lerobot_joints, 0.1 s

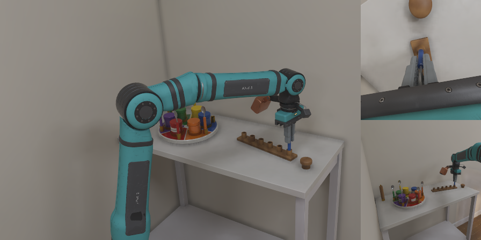R joints 70 7 94 0 79 -107, 288 -624 941, 0 0 -100, -60 80 0, 10. Base. Camera -1040 -204 1690, 91 -2 -42, -7 -99 -11
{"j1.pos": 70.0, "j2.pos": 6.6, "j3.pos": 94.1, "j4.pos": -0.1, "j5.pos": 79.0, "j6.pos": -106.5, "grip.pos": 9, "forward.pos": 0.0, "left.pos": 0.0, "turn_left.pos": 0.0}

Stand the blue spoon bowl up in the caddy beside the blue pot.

{"j1.pos": 69.9, "j2.pos": 6.5, "j3.pos": 91.9, "j4.pos": -0.1, "j5.pos": 81.5, "j6.pos": -106.5, "grip.pos": 0, "forward.pos": 0.0, "left.pos": -0.1, "turn_left.pos": 0.0}
